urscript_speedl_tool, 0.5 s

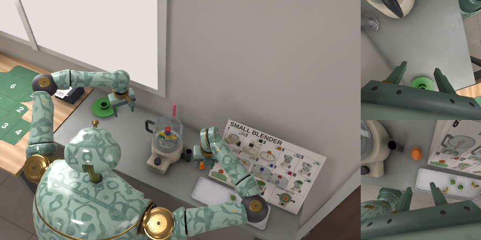R 163 1159 673, 0 100 1, 100 0 -1, 46. L -207 1154 951, 0 100 0, -90 0 -43, 70. Base. Camera 1318, 4 78 62, 100 -5 0

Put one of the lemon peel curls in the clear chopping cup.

speedl(in_tool([-0.167, 0.135, 0.134, 0.01, 0.01, 0.05]), a=5) # right
rq_move(148) # right
speedl(in_tool([0.000, 0.000, 0.000, 0.00, 0.00, 0.00]), a=5) # left
rq_move(93) # left
set_base([0.000, 0.000, 0.000])
